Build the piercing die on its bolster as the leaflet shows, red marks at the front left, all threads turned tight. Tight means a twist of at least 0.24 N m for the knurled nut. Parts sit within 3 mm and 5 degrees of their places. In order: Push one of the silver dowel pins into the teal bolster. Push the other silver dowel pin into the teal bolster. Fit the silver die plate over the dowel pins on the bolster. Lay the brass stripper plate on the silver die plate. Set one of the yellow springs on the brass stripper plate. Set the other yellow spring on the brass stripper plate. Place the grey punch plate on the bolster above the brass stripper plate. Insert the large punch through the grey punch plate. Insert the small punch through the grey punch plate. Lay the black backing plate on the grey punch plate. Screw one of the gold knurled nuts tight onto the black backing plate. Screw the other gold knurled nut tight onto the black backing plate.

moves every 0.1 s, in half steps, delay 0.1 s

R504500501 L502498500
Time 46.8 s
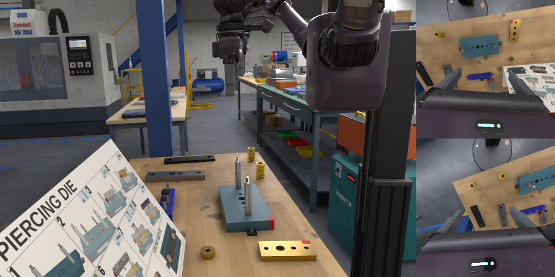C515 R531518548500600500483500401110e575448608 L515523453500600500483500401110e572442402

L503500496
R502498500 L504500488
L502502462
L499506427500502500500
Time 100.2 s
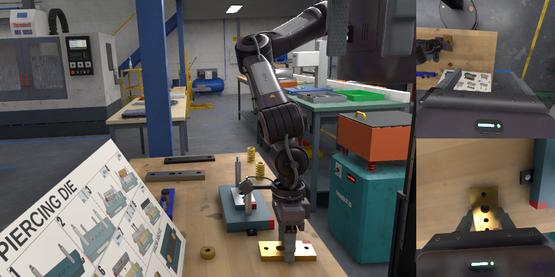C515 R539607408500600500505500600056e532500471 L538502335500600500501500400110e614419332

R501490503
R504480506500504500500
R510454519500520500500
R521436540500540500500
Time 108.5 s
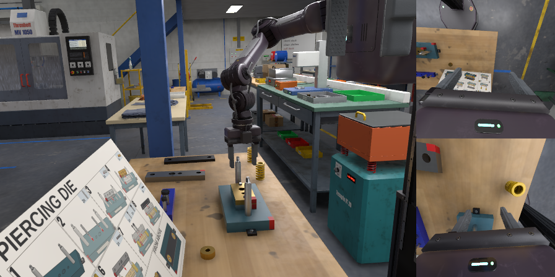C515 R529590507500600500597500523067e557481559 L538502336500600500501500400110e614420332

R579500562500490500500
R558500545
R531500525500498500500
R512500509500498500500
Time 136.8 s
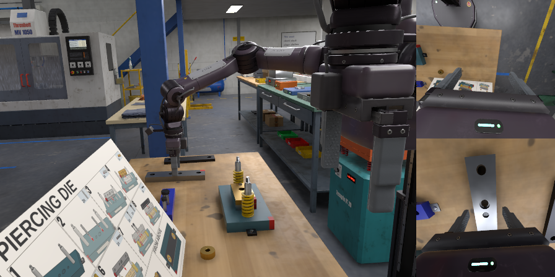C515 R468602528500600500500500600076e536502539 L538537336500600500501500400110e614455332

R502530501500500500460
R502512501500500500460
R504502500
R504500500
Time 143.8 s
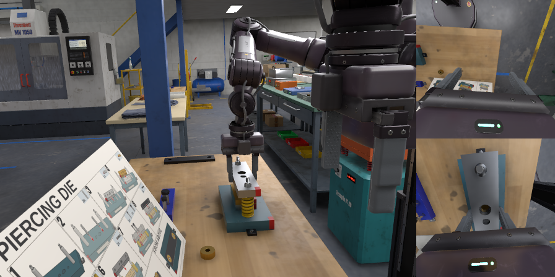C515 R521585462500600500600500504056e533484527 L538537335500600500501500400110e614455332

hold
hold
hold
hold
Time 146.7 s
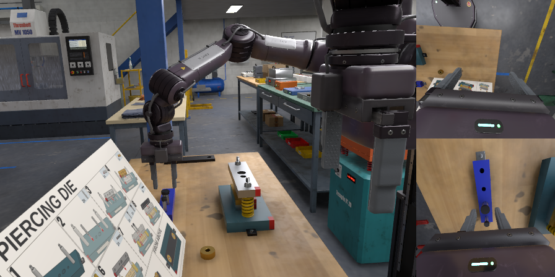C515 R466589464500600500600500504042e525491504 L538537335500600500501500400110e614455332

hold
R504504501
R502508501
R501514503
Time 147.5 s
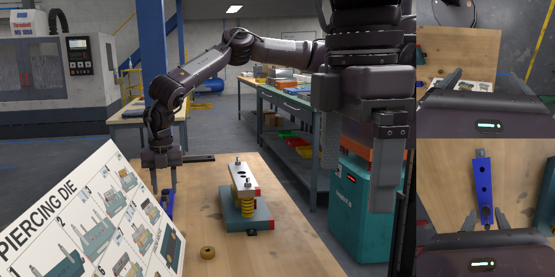C515 R466593463500600500600500504042e524493503 L538537335500600500501500400110e614455332

R503498503500500500462
R503498503
hold
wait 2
R503490503
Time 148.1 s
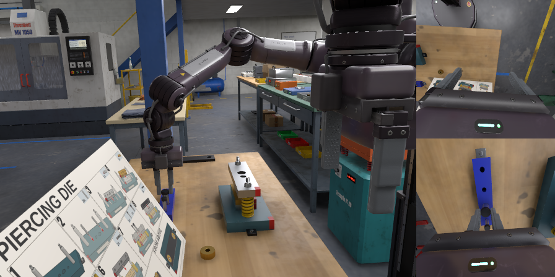C515 R466594464500600500600500504023e524494503 L538537335500600500501500400110e614455332

R503482503
R506464502
R515448501
R546440503
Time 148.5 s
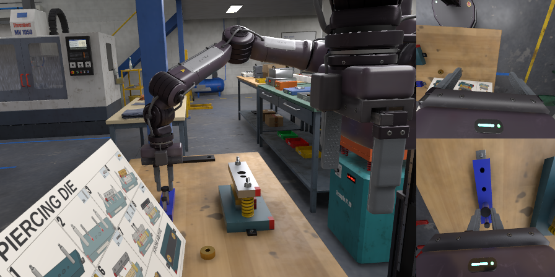C515 R466590464500600500600500504023e525491504 L538537335500600500501500400110e614455332

R580436505
R602436507
R614440505
R618444504
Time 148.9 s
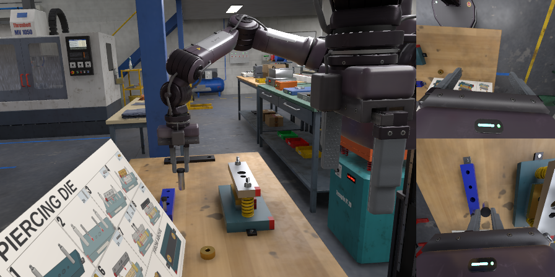C515 R481576464499600500600501504023e530482516 L538537335500600500501500400110e614455332

R618448504e540460547
R618454504e543454538
R616466504e537468533
R593490503e519492524
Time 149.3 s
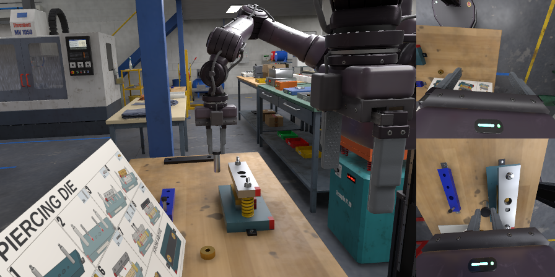C515 R504566465499600500600501505023e539473529 L538537335500600500501500400110e614455332

R561514504e504506512
R529518502
R507510503
hold
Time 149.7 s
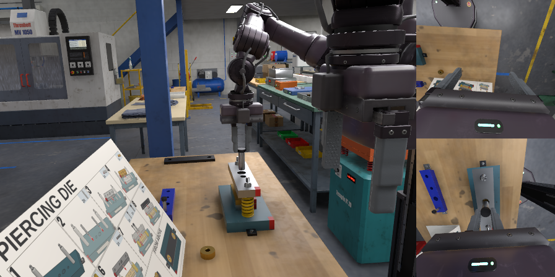C515 R521565465500600500600500505023e542473532 L538537335500600500501500400110e614455332

hold
hold
R504498501
hold
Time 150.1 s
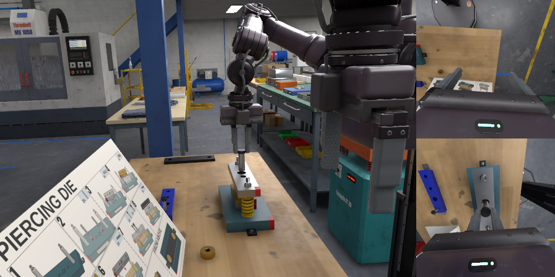C515 R521566465500600500600500504023e542473533 L538537335500600500501500400110e614455332

hold
hold
hold
hold
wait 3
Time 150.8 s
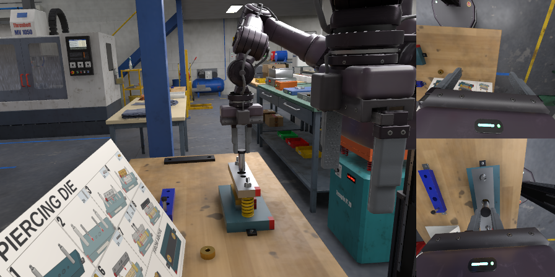C515 R521566465500600500600500504023e542473532 L538537335500600500501500400110e614455332

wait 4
R501500503
R501504503
R501506503
R501508503
R501510503
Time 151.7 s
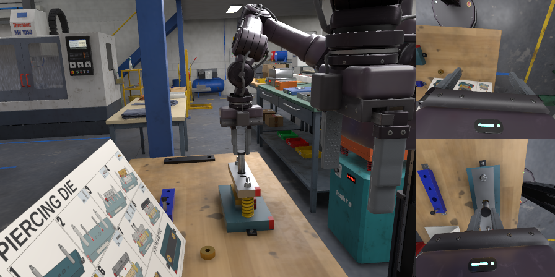C515 R521567465500600500600500504023e541473532 L538537335500600500501500400110e614455332

R504510501
R504508501
R503506503
R501504503
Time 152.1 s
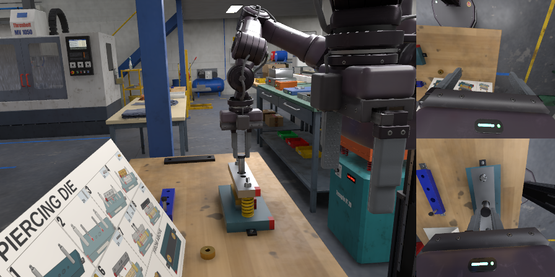C515 R521570465500600500600500504023e540475532 L538537335500600500501500400110e614455332

R501504503
R504504501
R504504501
R501506503
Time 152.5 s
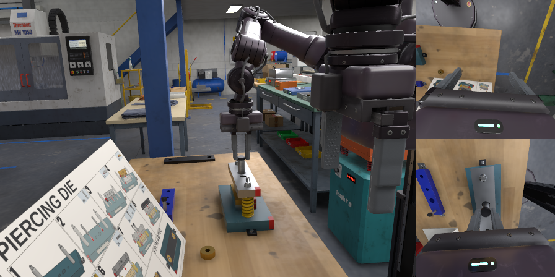C515 R521571465500600500600500504023e540475532 L538537335500600500501500400110e614455332

R501508503
R502508501
R502508501
R503510503
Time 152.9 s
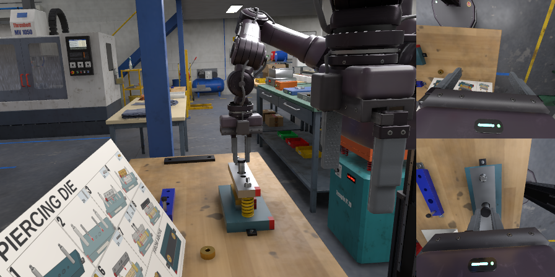C515 R521573465500600500600500505023e539476532 L538537335500600500501500400110e614455332

R503510503
R502508501
R502508501
R501510503
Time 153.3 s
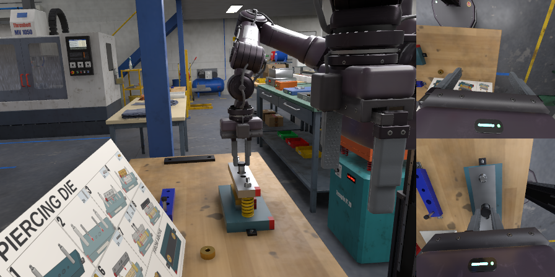C515 R521575465500600500600500505023e538478531 L538537335500600500501500400110e614455332

R503510503
R503510503
R501510503
R501508503
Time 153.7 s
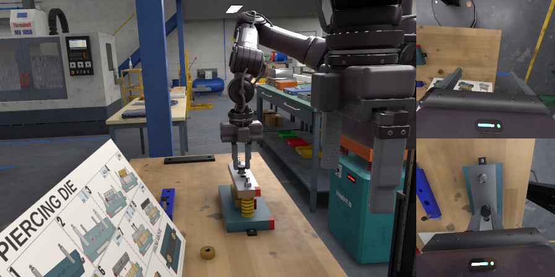C515 R521578465500600500600500504023e538479531 L538537335500600500501500400110e614455332

R503508503
R503510503
R501510503
hold
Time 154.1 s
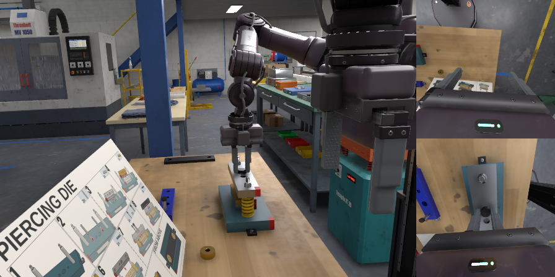C515 R521581465500600500600500504023e537480531 L538537335500600500501500400110e614455332

hold
R501500503500500500511
hold
hold
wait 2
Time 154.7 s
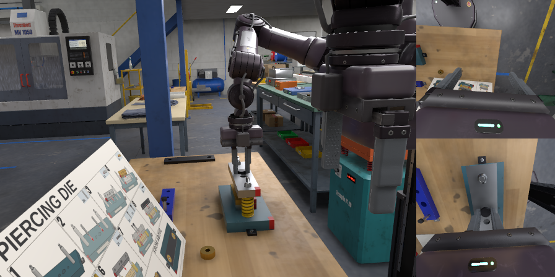C515 R521581465500600500600500504027e536481531 L538537335500600500501500400110e614455332

hold
hold
hold
R502492501e501490496
R498484499
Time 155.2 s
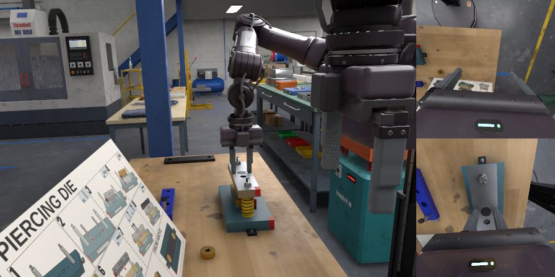C515 R521581465500600500600500504034e536481531 L538537335500600500501500400110e614455332

R480476497
R456472492
R421486483
R391508476e471508442
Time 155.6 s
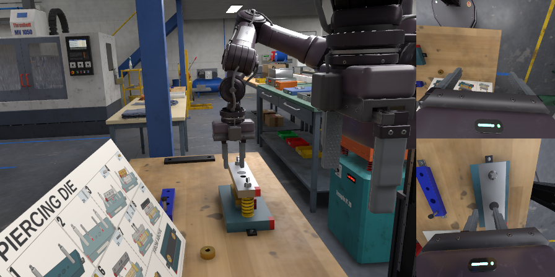C515 R513576463500600500600500505034e537478529 L538537335500600500501500400110e614455332

R381526474e465516429
R381534474e463528422
R383536475e466536416
R387536476e470544410
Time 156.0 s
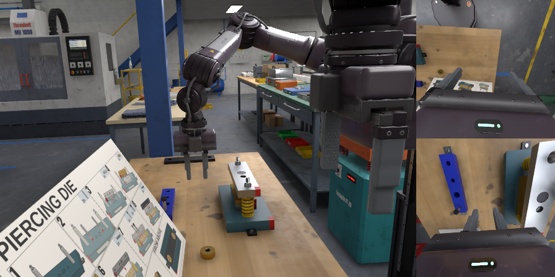C515 R487582457501600500600499504034e529481514 L538537335500600500501500400110e614455332

R406530482e479542415
R430522486e485544432
R462512492e490536458
R487504499e496522483
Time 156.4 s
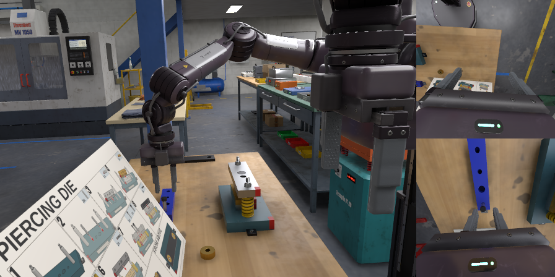C515 R467588453501600500600499505034e524490497 L538537335500600500501500400110e614455332

R499500502
hold
hold
hold
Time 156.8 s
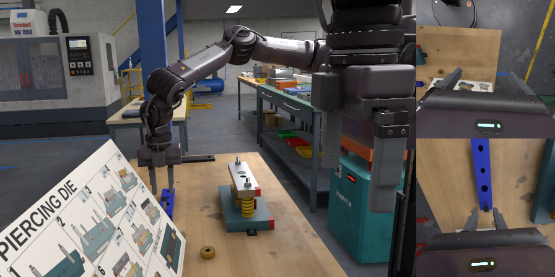C515 R467588453500600500600500504034e524493495 L538537335500600500501500400110e614455332

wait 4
R503498503
hold
R503498503
hold
hold
R503504503
